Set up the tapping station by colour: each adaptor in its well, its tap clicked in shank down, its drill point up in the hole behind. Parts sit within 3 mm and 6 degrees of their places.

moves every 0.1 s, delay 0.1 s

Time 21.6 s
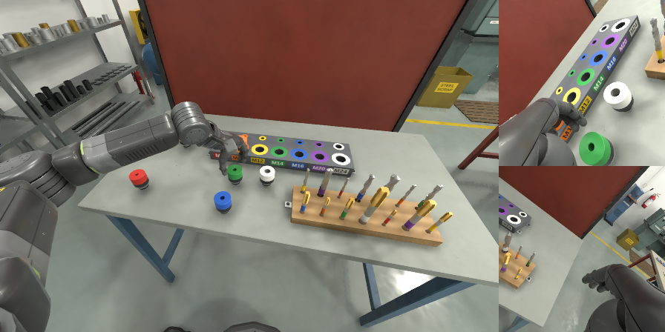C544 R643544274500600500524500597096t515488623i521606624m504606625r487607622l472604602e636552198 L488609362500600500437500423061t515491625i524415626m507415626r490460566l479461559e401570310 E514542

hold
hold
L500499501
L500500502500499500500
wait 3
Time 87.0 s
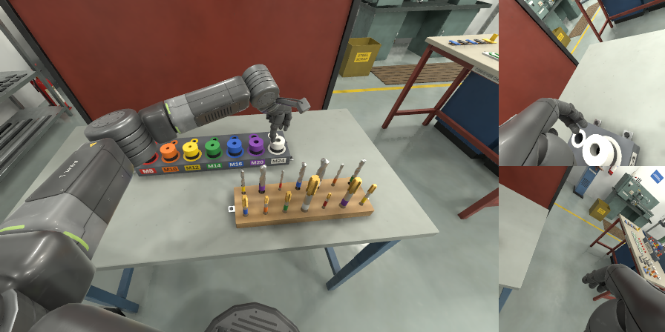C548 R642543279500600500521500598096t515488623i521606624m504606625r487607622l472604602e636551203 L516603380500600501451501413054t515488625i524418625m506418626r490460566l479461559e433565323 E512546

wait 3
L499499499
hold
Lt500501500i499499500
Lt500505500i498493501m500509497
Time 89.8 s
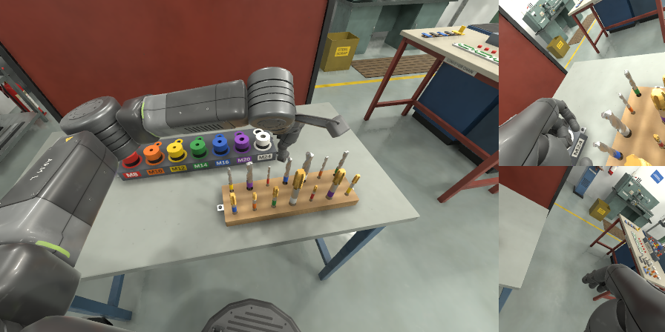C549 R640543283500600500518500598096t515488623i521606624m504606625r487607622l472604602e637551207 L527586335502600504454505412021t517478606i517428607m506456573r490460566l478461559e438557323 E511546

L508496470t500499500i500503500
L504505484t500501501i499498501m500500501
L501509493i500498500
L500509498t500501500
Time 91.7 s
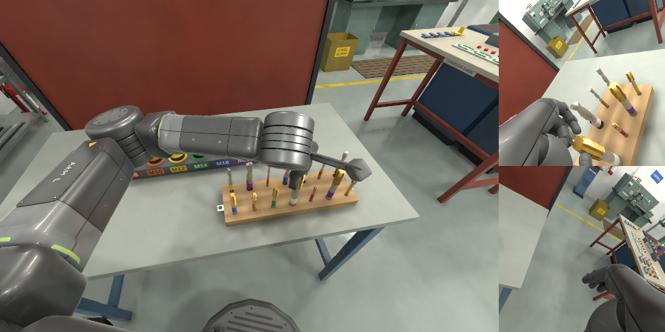C549 R640543283500600500518500598096t515488623i521606624m504606625r487607622l472604602e637551207 L530595325502600504454504411014t517474606i517433607m506457574r490460566l479461560e442563323 E511546

Lt500499500i500505500
Lt500497500i501505500
Lt500496500i501505500
Lt500501500i500501500
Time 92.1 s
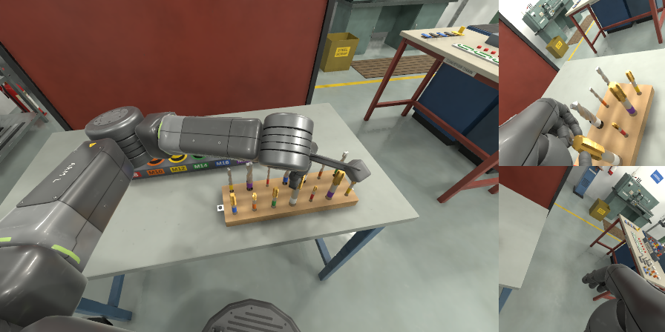C548 R640543283500600500518500598096t515488623i521606624m504606625r487607622l472604602e637551207 L530595325502600504454505411010t517472607i518438608m506457574r490460566l479461560e442563323 E511546

Lt501495498i501505497m500500499r500500499l500500499
Lt501489495i502510494m500500497r500500497l500500497
Lt501484493i502514492
Lm500500497r500500497l501500497
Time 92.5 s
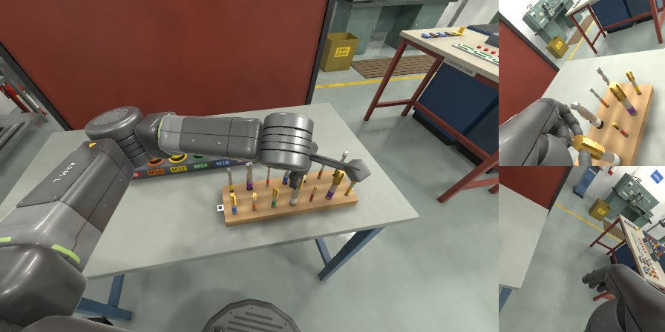C548 R640543283500600500518500598096t515488623i521606624m504606625r487607622l472604602e637551207 L530595325502600504454504411009t518471607i518438608m506457572r490460564l479461557e442563323 E511546

Lt501484493i503515492m500500497r500500497l501499498
Lm500500497l501499498
L499500501m500500497r500500497l500500498
hold
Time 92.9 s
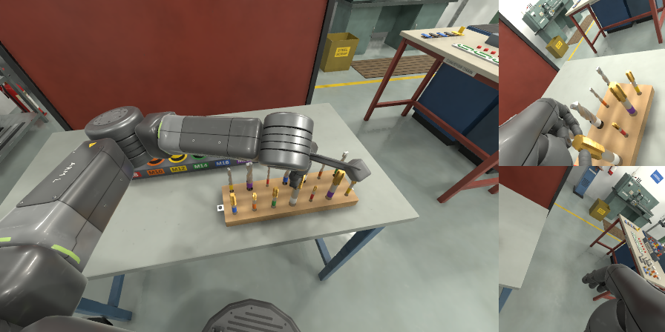C548 R640543283500600500518500598096t515488623i521606624m504606625r487607622l472604602e637551207 L530595325502600504454504411008t518470607i518438608m506456568r490460560l479460554e442563323 E511546

Lt501485492i503516491m500500497r500499497l500500498
hold
Lm500500497r500499498l500499498
L499497500
L499491499
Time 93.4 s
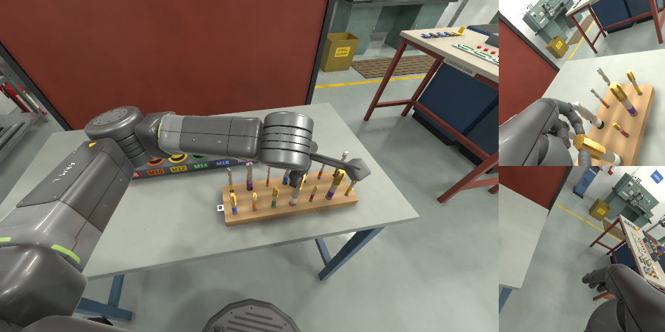C548 R640543283500600500518500598096t515488623i521606624m504606625r487607622l472604602e637551207 L530595325502600504454505411008t517470607i522438608m506456565r490459557l478459552e442563323 E511546

L499479500t502485492m500499499r500499499l500499499e503485502
L499463500
L499452500
L499444499t503485492m500499499r499499499
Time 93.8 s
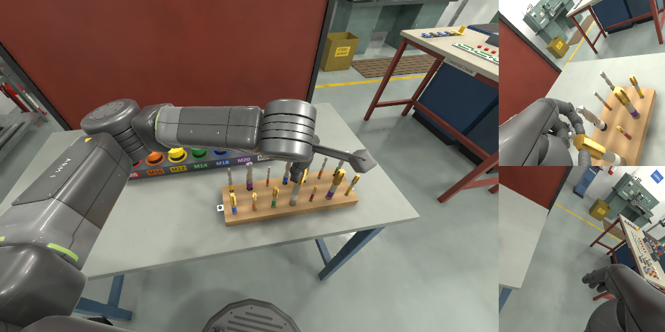C549 R640543283500600500518500598096t515488623i521606624m504606625r487607622l472604602e637551207 L530586325502600504454505411008t517470607i522438609m506456563r490458556l478458551e443555323 E511546

L499441500
L498440502e504457498
L496447509e496455496
L492456520e490467496
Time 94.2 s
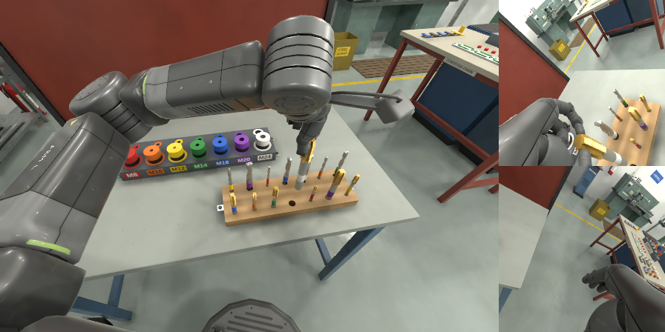C549 R640543283500600500518500598096t515488623i521606624m504606625r487607622l472604602e636551207 L530565326502600504454505411008t518470607i522438609m506455563r490457556l478458551e444541323 E511546

L487473535e487485497
L482489548
L480502556
L479509559
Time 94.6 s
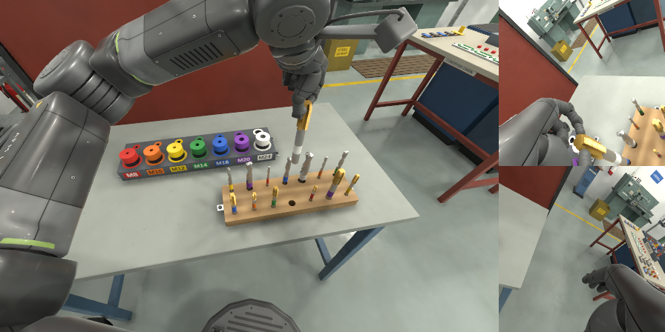C549 R640543283500600500518500598096t515488623i521606624m504606625r487607622l472604602e637551207 L525556340502600504454504411008t518470607i522438609m506455563r490457556l478458551e437539322 E511546

L480511559
L480512558t503485491
L480512557
L480512557501501499500
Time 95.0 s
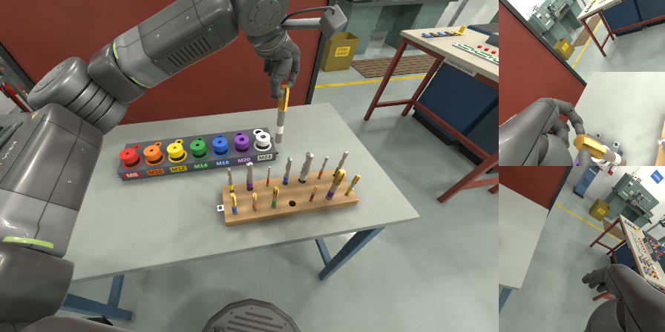C549 R640543283500600500518500598096t515488623i521606624m504606625r487607622l472604602e637551207 L518561362502600504454504411008t518470607i522438609m506455563r490457556l478458551e433544322 E511546

L482515550
L486523537
L491525521
L496522509t504485491
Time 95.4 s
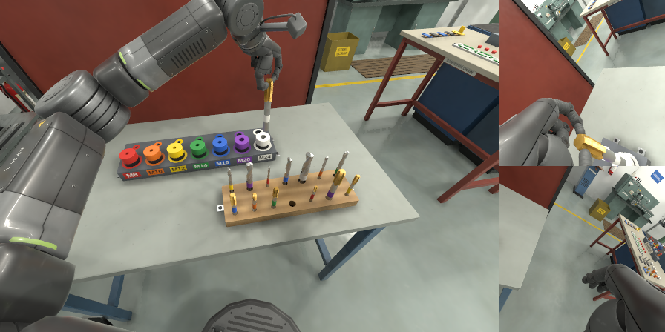C549 R640543283500600500518500598096t515488623i521606624m504606625r487607622l472604602e637551206 L512569380502600504453505412008t518470607i522438609m506455563r490457556l478458551e433550322 E511546

L499512502
L500505498
L499499498
hold
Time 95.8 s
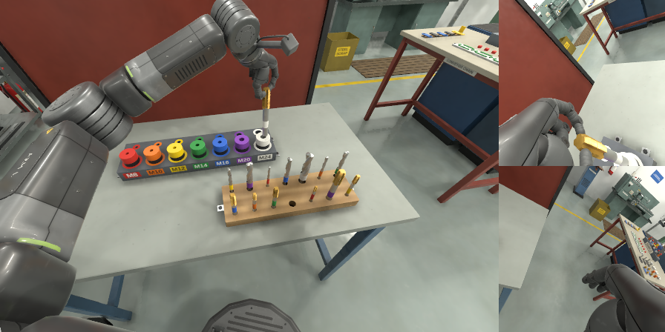C549 R640543283500600500518500598096t515488623i521606624m504606625r487607622l472604602e637551206 L512574381503600504453505412009t519470607i522438609m506455563r490457556l478458551e432552322 E511546

hold
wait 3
L499497498
hold
hold
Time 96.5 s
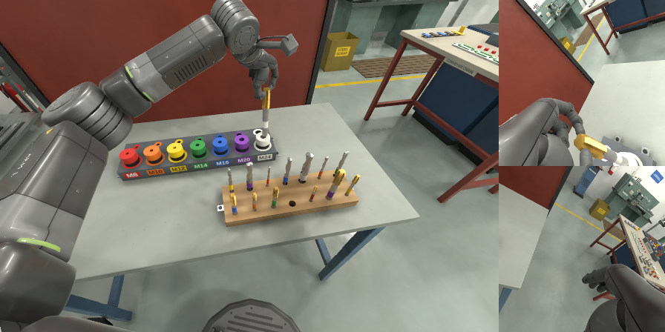C549 R640543283500600500518500598096t515488623i521606624m504606625r487607622l472604602e637551206 L511574381503600504453505412009t519470607i522438609m506455563r490457556l478458551e432552322 E511546

hold
L496499500
L494501501
L494503501t504484491
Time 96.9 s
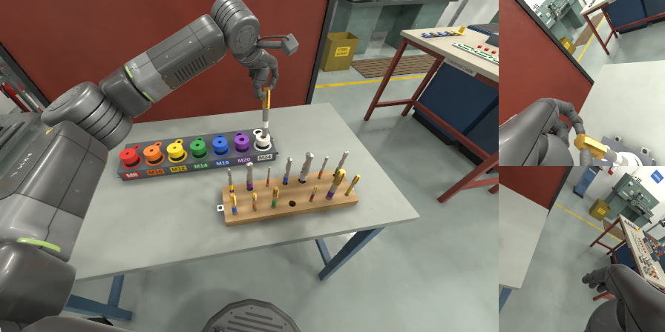C549 R640543283500600500518500598096t515488623i521606624m504606625r487607622l472604602e637551207 L511574381503600504453505412009t519470607i522438609m506455563r490457556l478458551e431552322 E511546

L496505500
L498507499
L500509499500500501500
L500510498
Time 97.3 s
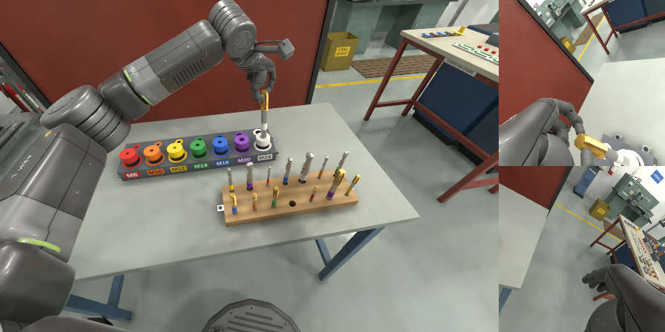C549 R640543283500600500518500598096t515488623i521606624m504606625r487607622l472604602e637551207 L510576382503600505453505412009t521470607i522438609m506455563r490457556l478458551e431553322 E511546

L501513498500500502500
L500514499
hold
Lt498485493
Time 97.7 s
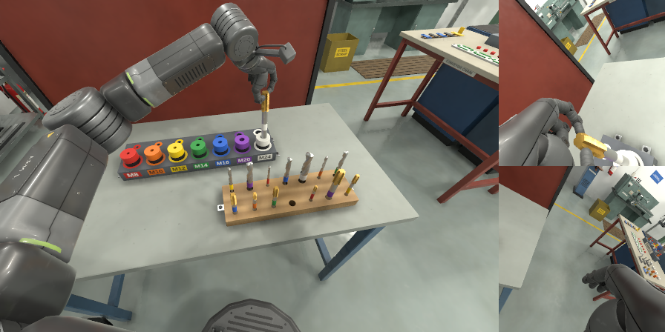C548 R640543283500600500518500598096t515488623i521606624m504606625r487607622l472604602e637551207 L511577382502600506453506412009t521470606i522437608m506455563r490457556l478458551e431554323 E511546

hold
hold
hold
hold
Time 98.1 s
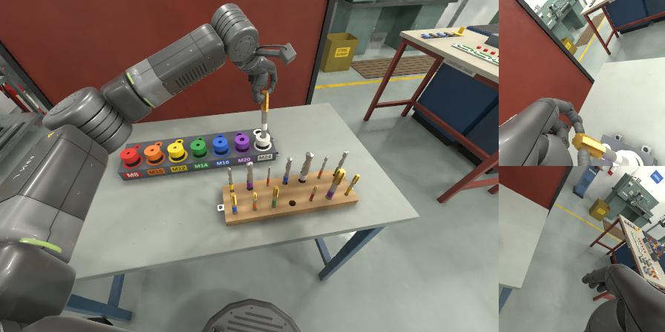C548 R640543283500600500518500598096t515488623i521606624m504606625r487607622l472604602e637551207 L511577382502600506453506412008t517469606i522437607m506455563r490457556l478458551e431554323 E511546

hold
hold
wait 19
L499507501
L499502501
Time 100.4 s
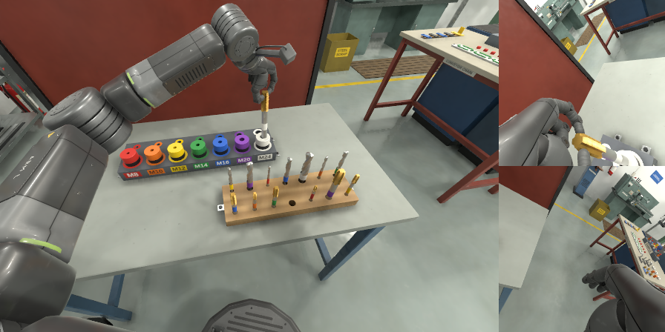C548 R640543283500600500518500598096t515488623i521606624m504606625r487607622l472604602e637551207 L511577382502600506453506412008t517470606i522437607m506455563r490457556l478458551e431554323 E511546

L499495501
L499488500
L499485499
L499486499
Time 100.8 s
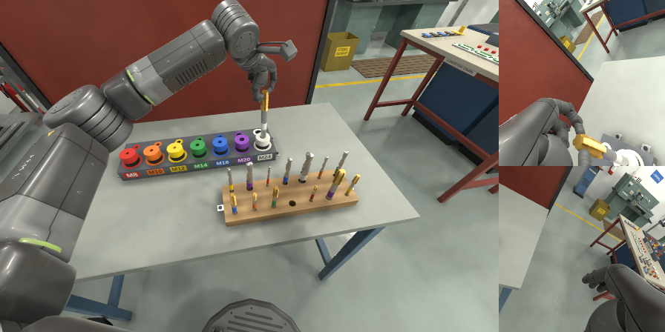C549 R640543283500600500518500598096t515488623i521606624m504606625r487607622l472604602e637551206 L511575381501600505453504412008t517470607i522438609m506455563r490457556l478458551e432552322 E511546

L499494498
L499499499
L499501499
hold
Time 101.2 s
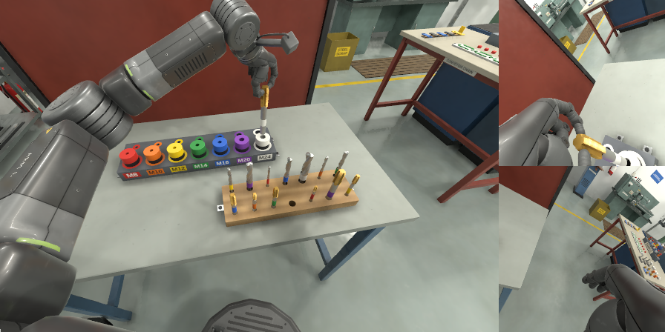C549 R640543283500600500518500598096t515488623i521606624m504606625r487607622l472604602e637551207 L511573382501600505453505412008t517470607i522438609m506455563r490457556l478458551e433552322 E511546

hold
hold
L499501498
L499503497
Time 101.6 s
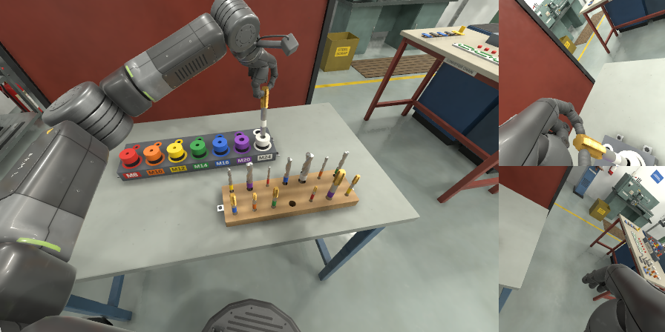C549 R640543283500600500518500598096t515488623i521606624m504606625r487607622l472604602e637551207 L511573382501600505453505412008t517470607i522438609m506455563r490457556l478458551e432552322 E511546

L499506498
L499506499
L499507499
L499508499
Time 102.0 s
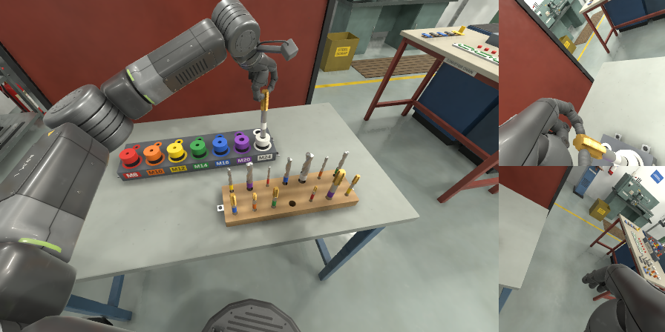C549 R640543283500600500518500598096t515488623i521606624m504606625r487607622l472604602e637551206 L511576381501600505453505412008t517470607i522438609m506455563r490457556l478458551e432554322 E511546

L498509499
L498509499
L498506499
hold
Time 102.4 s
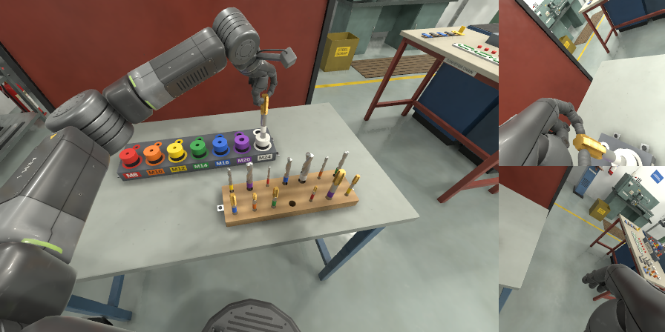C549 R640543283500600500518500598096t515488623i521606624m504606625r487607622l472604602e637551207 L511580381501600505453505412008t517470607i522438608m506455563r490457556l478458551e431556322 E511546

L498500500
hold
hold
L498506499t503477486i501522485m500500501r500500501
L498511498t504472480i502527479e497504499
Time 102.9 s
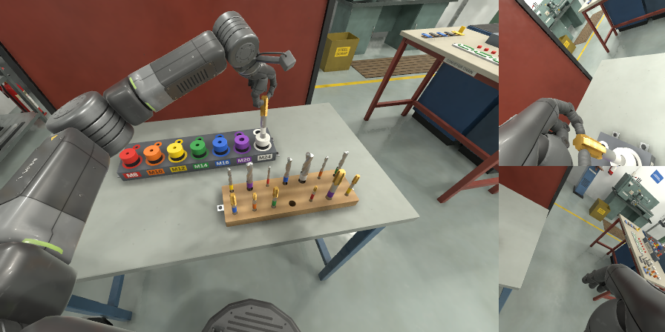C549 R640543283500600500518500598096t515488623i521606624m504606625r487607622l472604602e637551207 L511580381501600505453505412008t517470607i521438608m506455563r490457556l478458551e431556322 E511546

L498516498r500499500e496506499
L498518498t505470479i506529478e496507499
L498514499m500500499
L498514500t504472481
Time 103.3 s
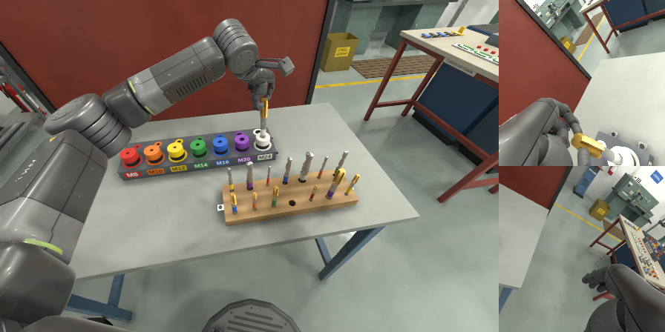C548 R640543283500600500518500598096t515488623i521606624m504606625r487607622l472604602e637551207 L511582381502600506453506412008t517468606i518435607m506455563r490457556l478458551e430557323 E511546

hold
hold
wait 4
L498508501
L498502501
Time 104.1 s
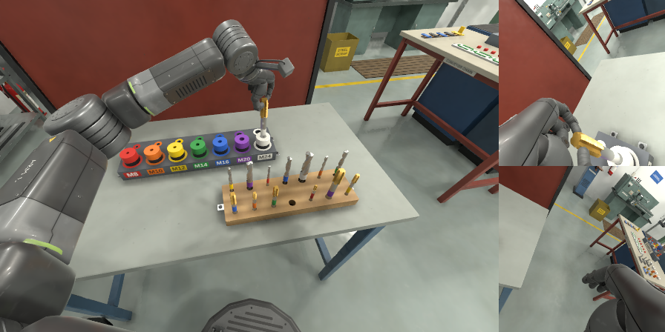C548 R640543283500600500518500598096t515488623i521606624m504606625r487607622l472604602e637551208 L511583381502600506453506412008t518467605i518434607m506455562r490457556l478458551e430557323 E511546

L498497501
L499493501499500500500
L499493501
L499493500
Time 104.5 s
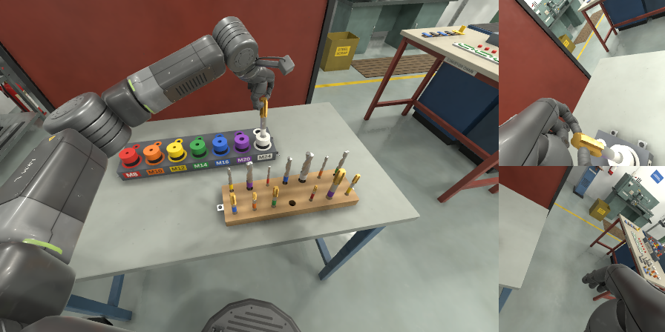C549 R640543283500600500518500598096t515488623i521606624m504606625r487607622l472604602e637551207 L510582381501600504453504412007t518467606i517435608m506455562r490457556l478458551e430556322 E511546

hold
hold
hold
L501498498
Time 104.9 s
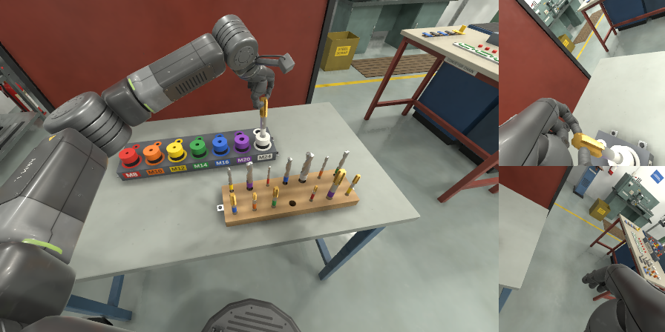C549 R640543283500600500518500598096t515488623i521606624m504606625r487607622l472604602e637551206 L510582381501600504453504412007t518467607i517435609m506455562r490457556l478458551e430556321 E511546

L502502497t502478485i505525484
Lt501492496i502510496
Lt500501500i500499500
Lt500501500i499498500
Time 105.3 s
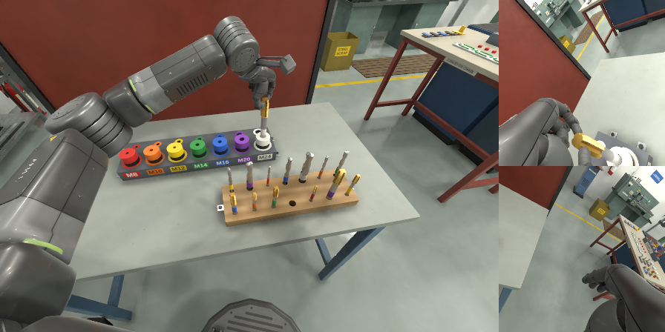C549 R640543283500600500518500598096t515488623i521606624m504606625r487607622l472604602e637551207 L511582380502600505453505412008t518468607i518436609m506455562r490457556l478458551e431556322 E511546

Lt500502500i499497500
L498502500t500502500i500497500
Lt499506501i499495500m500501502r500501501l500501501
Lt499507500m500501505r500500503
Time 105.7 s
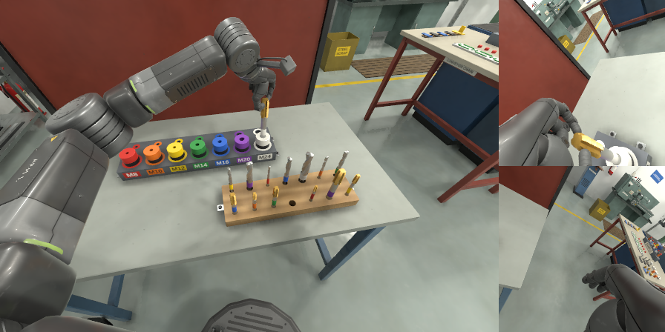C549 R640543283500600500518500598096t515488623i521606624m504606625r487607622l472604602e637551207 L511582380501600505453505412012t518471607i517432609m506455563r490457556l478458551e431556322 E511546

Li500498499m500500506r500501504l501502505
Lm500500506r500501503l501501503
Lm500500506r500503504l501501506
Lm500501505r500502504
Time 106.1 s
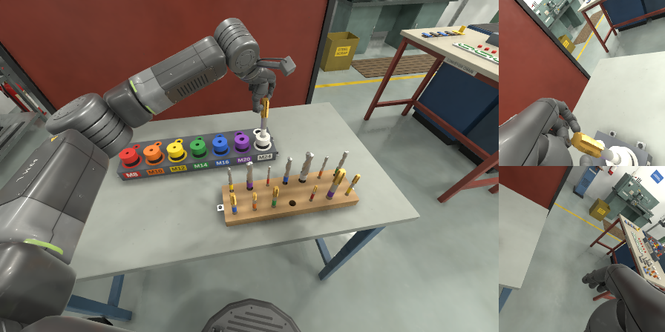C549 R640543283500600500518500598096t515488623i521606624m504606625r487607622l472604602e637551207 L511583380501600505453505412019t517477607i517429608m506456570r490458560l478460555e431556322 E511546

L500499499r500501505l500501504
L503499495r500500502l500500502
L508500489m500500501r500500502
L518501478500502500500
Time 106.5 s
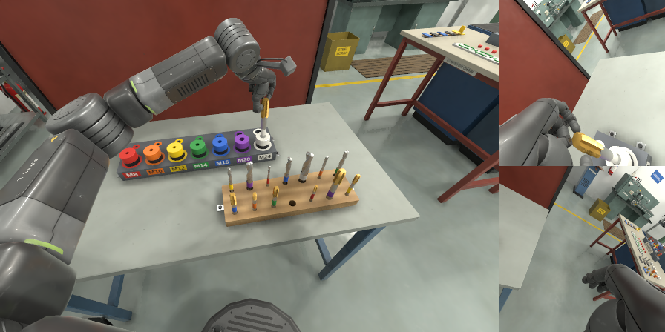C549 R640543283500600500518500598096t515488623i521606624m504606625r487607622l472604602e637551207 L512582380501600505453505412019t517477607i517429608m506456573r490460565l478461559e431556322 E511546

L527503468500503500500m500500501
L537505458500504500500m500500502
L541505453500504500500m500500501e523499503
L542503451500504500500
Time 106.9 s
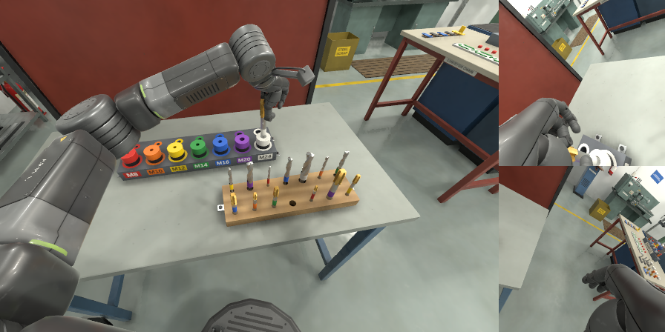C549 R640543283500600500518500598096t515488623i521606624m504606625r487607622l472604602e637551207 L523584368502600505450505414019t517477607i517429608m506456575r490460566l478461560e437557323 E511546

L541503451500504500500
L540504452500504499500
L542503451499504499500
L541503453500504499500
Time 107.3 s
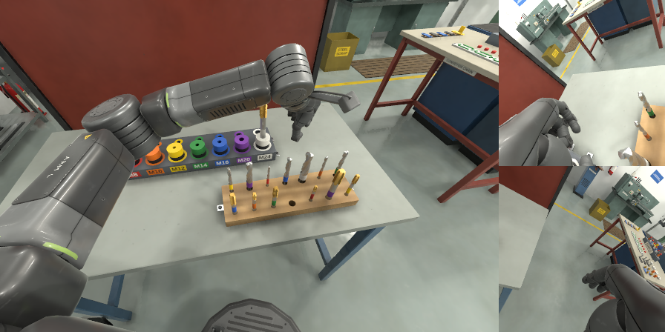C549 R640543283500600500518500598096t515488623i521606624m504606625r487607622l472604602e637551207 L539586349502600505445506416019t517477607i517429608m506456575r490460566l478461560e448558323 E511546

L541504453500504500500
L534506461500503500500e533498496
L526509469499502500500e529501495
L513512483e515504497
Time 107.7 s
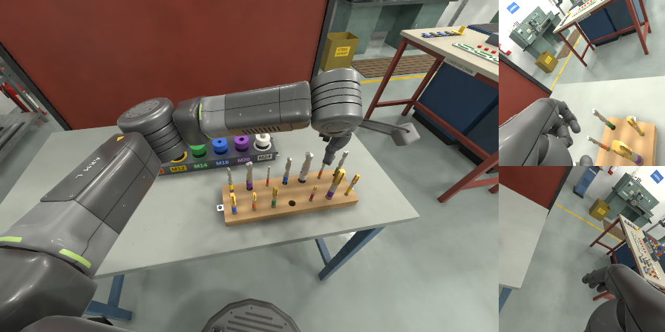C549 R640543283500600500518500598096t515488623i521606624m504606625r487607622l472604602e636551207 L554588333503600505442505419019t517477607i517429608m506456575r490460566l478461560e461558322 E511546

L505514491500501499500
L500509498
hold
L499499501500500500500
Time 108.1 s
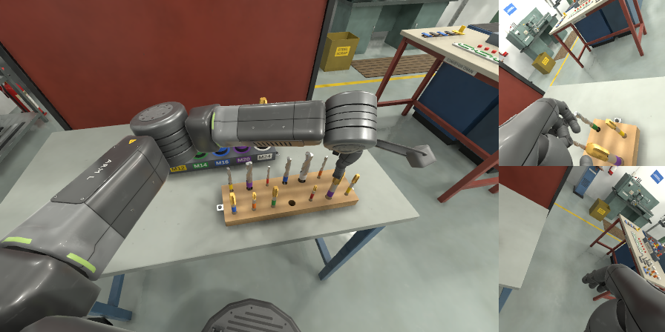C549 R640543283500600500518500598096t515488623i521606624m504606625r487607622l472604602e636551207 L556592329503600504441506419019t517477607i517429608m506456575r490460566l478461560e463560322 E511546

hold
L499499500
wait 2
L499502500
L499507500
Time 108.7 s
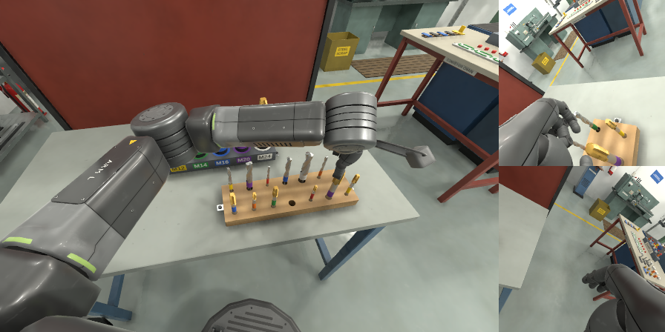C549 R640543283500600500518500598096t515488623i521606624m504606625r487607622l472604602e636551207 L556592329503600504441505419019t517477607i517429608m506456575r490460566l478461560e463560322 E511546

L499514499
L498517499t500497499i500503500
L498516499t500495499i500505500
L499511500
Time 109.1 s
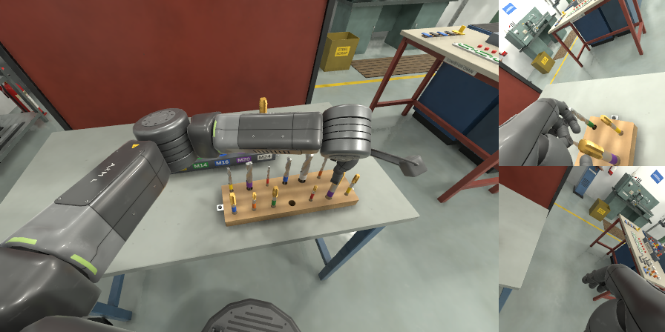C549 R640543283500600500518500598096t515488623i521606624m504606625r487607622l472604602e636551207 L556598329503600504441505419016t517475606i517432608m506456575r490460566l478461560e462564321 E511546

L499506500t500497500i500505500
Li500505500
Lt500498500i500505500
Lt501498500i501505500
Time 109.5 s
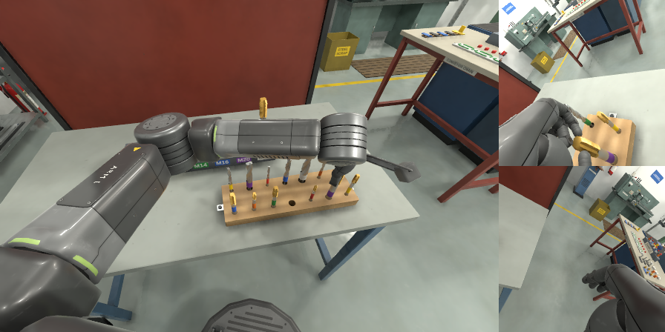C549 R640543283500600500518500598096t515488623i521606624m504606625r487607622l472604602e636551207 L556600329503600504441505419009t517472606i518437608m506456575r490460566l478461560e462565321 E511546

Lt501497500i501505500
Lt500501500i500501500
Lt500495498i501505497m500500498r500500499l501500499
Lt501489494i502510493m500500497r500500497l501500497
